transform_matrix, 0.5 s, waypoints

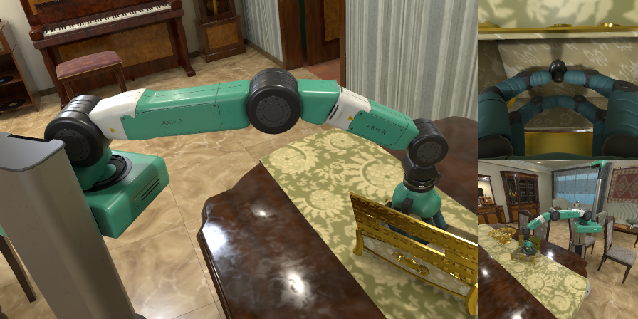R 294 -626 66, -1 0 -100, -35 -94 0, 13, tips 18 -15 131, 18 15 131, -18 5 132, -18 -6 132. Camera -454 -649 766, 73 42 -54, 42 -90 -14
matrix: 0.936 -0.353 -0.005 0.294 -0.353 -0.936 0.002 -0.626 -0.005 0.000 -1.000 0.066; gripper: 0.013; thumb: 0.018 -0.015 0.131; index: 0.018 0.015 0.131; middle: -0.018 0.005 0.132; ring: -0.018 -0.006 0.132

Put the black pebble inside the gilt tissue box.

matrix: 0.933 -0.361 0.001 0.294 -0.361 -0.933 -0.003 -0.627 0.002 0.003 -1.000 0.021; gripper: 0.001; thumb: 0.018 -0.008 0.127; index: 0.018 0.005 0.127; middle: -0.018 -0.006 0.125; ring: -0.018 0.006 0.125
